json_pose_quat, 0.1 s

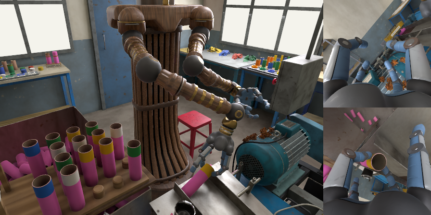R 756 -139 907, 9 -44 -89, 99 17 1, 46, tips 0 -34 178, 124 0 174, 0 32 178, -116 0 177. L 644 246 1085, 97 -26 0, -26 -97 0, 79, tips 0 50 179, 49 0 179, 0 -49 179, -49 0 179. Base. Camera 1321 -666 1598, -80 40 -45, 44 90 1
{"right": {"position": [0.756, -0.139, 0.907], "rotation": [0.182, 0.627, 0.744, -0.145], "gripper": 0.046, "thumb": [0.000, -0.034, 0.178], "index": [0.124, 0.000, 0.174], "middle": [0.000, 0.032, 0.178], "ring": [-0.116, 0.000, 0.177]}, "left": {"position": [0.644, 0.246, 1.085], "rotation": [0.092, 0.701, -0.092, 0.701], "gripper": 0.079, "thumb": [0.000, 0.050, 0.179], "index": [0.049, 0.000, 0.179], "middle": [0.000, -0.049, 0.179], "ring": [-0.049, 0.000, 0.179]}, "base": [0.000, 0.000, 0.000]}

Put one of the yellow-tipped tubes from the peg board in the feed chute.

{"right": {"position": [0.757, -0.139, 0.881], "rotation": [0.123, 0.638, 0.755, -0.094], "gripper": 0.031, "thumb": [0.000, -0.027, 0.175], "index": [0.129, 0.000, 0.170], "middle": [0.000, 0.021, 0.174]}, "left": {"index": [0.050, 0.000, 0.179]}}
